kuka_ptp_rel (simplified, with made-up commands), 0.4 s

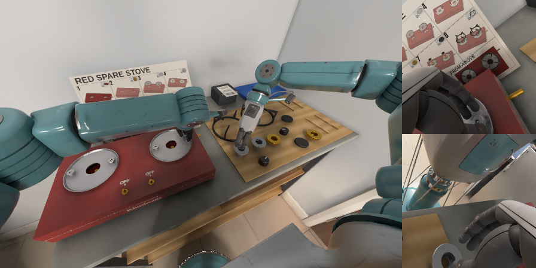R joints 123 66 -119 103 134 -80 -94, 411 -295 914, 0 0 -100, -51 86 0, 24, tips 15 27 124, 24 67 126, 7 67 125. L joints 104 -7 -93 87 54 -94 104, 512 -109 921, 3 -5 -100, -98 -18 -2, 18, tips 17 -29 124, 23 -63 125, 5 -63 124. Torso joints 220. Base. Head -23 46. Camera 180 -31 1275, 64 -27 -72, -39 -92 0

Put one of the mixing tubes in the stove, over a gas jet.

R: PTP_REL {A1 -0.11, A2 0.01, A3 -0.01, A4 0.02, A5 -0.07, A6 0.10, A7 -0.04}
R: GRIP(42.2)
R: SET_thumb({thumb_x 0.1, thumb_y -10.9, thumb_z 0.0})
R: SET_index({index_x -0.1, index_y 10.8, index_z 0.0})
R: SET_middle({middle_x 0.2, middle_y 11.7, middle_z 0.3})
L: PTP_REL {A1 0.71, A2 0.23, A3 0.82, A4 0.18, A5 0.60, A6 -0.58, A7 -0.51}
L: GRIP(21.8)
L: SET_thumb({thumb_x -0.9, thumb_y 0.8, thumb_z 0.0})
L: SET_index({index_x 0.2, index_y -2.0, index_z 0.0})
L: SET_middle({middle_x 1.2, middle_y -2.2, middle_z 1.0})
